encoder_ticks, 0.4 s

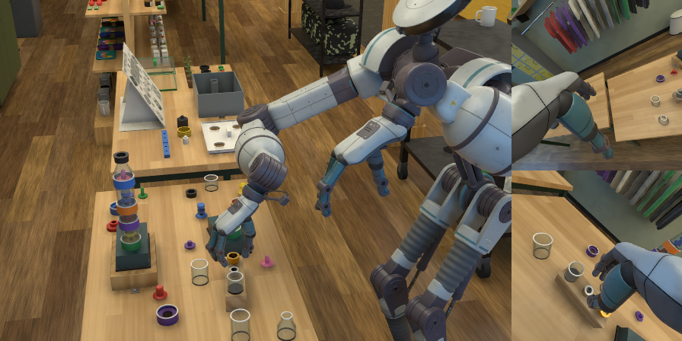R joints 87 28 -73 105 30 -86 70, 740 24 120, 0 0 -100, 100 0 0, 46, tips 22 24 153, 33 91 155, 10 91 154. L joints 102 75 -44 110 77 -89 30, 662 459 503, 1 0 -100, -100 0 -1, 119, tips 22 14 152, 30 -130 154, 6 -130 154. Torso joints 449. Base. Camera 1311 1374 1123, -38 -81 -45, -90 43 -1
3034,2364,1214,3245,2394,1069,2846,46,22,24,153,33,91,155,10,91,154,3211,2902,1543,3296,2927,1030,2384,119,22,14,152,30,-130,154,6,-130,154,449,0,0,2048

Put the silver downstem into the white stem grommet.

3027,2350,1205,3227,2379,1082,2852,46,22,24,153,33,91,155,10,91,154,3211,2902,1543,3297,2928,1031,2384,119,22,14,152,30,-130,154,6,-130,154,449,0,0,2048
